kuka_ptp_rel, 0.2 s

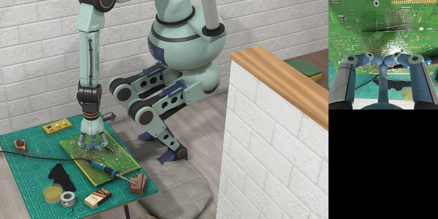R joints -23 66 91 -33 10 -12, 413 204 307, 1 0 -100, 40 92 1, 4, tips 0 -10 132, 9 5 133, -9 5 132. Torso joints 17. Base. Camera 924 1702 1526, -40 -73 -55, -88 47 1

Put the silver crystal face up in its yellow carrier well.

PTP_REL {A1 3.21, A2 -1.39, A3 1.78, A4 0.87, A5 -0.61, A6 -1.91}
GRIP(0.0)
